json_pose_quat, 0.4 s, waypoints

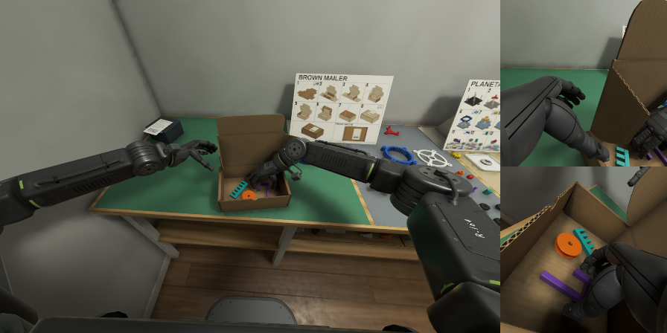R 503 -32 14, -7 2 -100, 4 100 1, 56, tips 13 4 104, 18 72 105, 4 73 104, -11 74 102, -24 75 92. L 529 145 136, 8 -76 -64, -100 -4 -7, 75, tips 13 8 104, 18 -80 105, 4 -80 105, -11 -80 102, -23 -78 91. Base. Head 2 47. Camera 127 5 526, 68 2 -73, 4 -100 0
{"right": {"position": [0.503, -0.032, 0.014], "rotation": [0.036, -0.022, -0.999, -0.007], "gripper": 0.056, "thumb": [0.013, 0.004, 0.104], "index": [0.018, 0.072, 0.105], "middle": [0.004, 0.073, 0.104], "ring": [-0.011, 0.074, 0.102], "little": [-0.024, 0.075, 0.092]}, "left": {"position": [0.529, 0.145, 0.136], "rotation": [0.268, 0.643, -0.638, 0.328], "gripper": 0.075, "thumb": [0.013, 0.008, 0.104], "index": [0.018, -0.080, 0.105], "middle": [0.004, -0.080, 0.105], "ring": [-0.011, -0.080, 0.102], "little": [-0.023, -0.078, 0.091]}, "base": [0.000, 0.000, 0.000], "head": [0.036, 0.822]}

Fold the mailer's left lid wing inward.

{"right": {"position": [0.501, -0.034, -0.001], "rotation": [0.044, -0.021, -0.999, -0.017], "gripper": 0.053, "thumb": [0.013, 0.008, 0.104], "middle": [0.003, 0.073, 0.105], "little": [-0.023, 0.074, 0.092]}, "left": {"position": [0.477, 0.154, 0.115], "rotation": [0.193, 0.707, -0.635, 0.244], "gripper": 0.071, "thumb": [0.013, 0.003, 0.104], "middle": [0.004, -0.081, 0.105], "ring": [-0.011, -0.081, 0.102], "little": [-0.023, -0.081, 0.089]}}
